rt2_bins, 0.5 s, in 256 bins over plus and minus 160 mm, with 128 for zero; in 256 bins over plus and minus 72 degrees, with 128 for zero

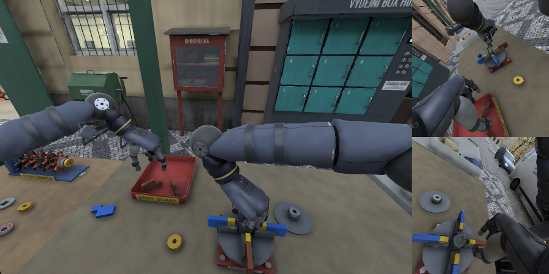R 403 20 974, 0 -1 -100, -20 -98 1, 15, tips 15 26 125, 15 68 125, 6 43 71, -10 41 66, -21 39 59. L 450 331 1012, 0 -1 -100, -34 94 0, 44, tips 15 -6 124, 14 -87 125, 6 -43 74, -10 -40 66, -21 -40 59. Base. Camera 136 31 1341, 82 30 -48, 34 -94 0

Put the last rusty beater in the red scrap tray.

0 122 119 92 128 127 165 232 128 132 128 128 125 128 128 128 129 128 128 128 128 128 128 128 128 128 128 128 128 138 128 128 128 128 128 128 128 128 128 128 128 128 128 128 128 128 128 128
